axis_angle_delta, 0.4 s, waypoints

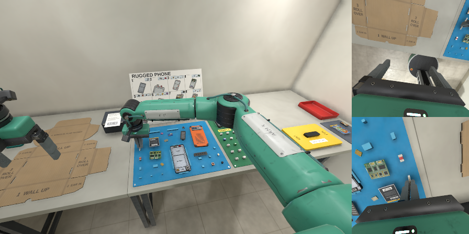R 610 71 22, -1 0 -100, 14 99 0, 4. L 432 324 236, 0 0 -100, 0 -100 0, 110. Base. Camera 140 -14 555, 77 -15 -62, -19 -98 0

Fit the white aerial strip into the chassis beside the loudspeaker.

right position: -7.8 -13.8 1.4; rotation: 0.07 0.03 1.00 5.8; gripper: 0.0
left position: 0.0 0.0 0.0; rotation: 0.67 -0.75 0.02 0.1
base: 0.0 0.0 0.0
